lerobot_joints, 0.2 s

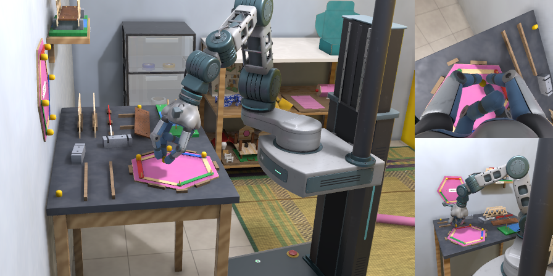R joints 64 -104 12 110 17 37 107, 524 71 858, 39 3 -92, 17 -98 4, 13, tips 0 -19 158, 20 0 158, 0 13 158, 24 0 98. Torso joints 462. Camera 903 1321 1442, -34 -86 -38, -93 35 4
{"j1.pos": 63.5, "j2.pos": -104.1, "j3.pos": 12.4, "j4.pos": 110.1, "j5.pos": 16.9, "j6.pos": 36.9, "j7.pos": 107.4, "grip.pos": 8, "thumb_x.pos": 0.0, "thumb_y.pos": -18.9, "thumb_z.pos": 158.3, "index_x.pos": 19.8, "index_y.pos": 0.0, "index_z.pos": 157.5, "middle_x.pos": 0.0, "middle_y.pos": 12.9, "middle_z.pos": 157.7, "ring_x.pos": 23.5, "ring_y.pos": 0.0, "ring_z.pos": 98.3, "t1.pos": 462.0}

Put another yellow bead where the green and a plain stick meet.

{"j1.pos": 61.0, "j2.pos": -107.6, "j3.pos": 12.9, "j4.pos": 111.6, "j5.pos": 18.0, "j6.pos": 35.6, "j7.pos": 110.5, "grip.pos": 6, "thumb_x.pos": 0.0, "thumb_y.pos": -17.9, "thumb_z.pos": 157.9, "index_x.pos": 19.3, "index_y.pos": 0.0, "index_z.pos": 157.6, "middle_x.pos": 0.0, "middle_y.pos": 11.1, "middle_z.pos": 156.9, "ring_x.pos": 23.4, "ring_y.pos": 0.0, "ring_z.pos": 98.3, "t1.pos": 462.0}
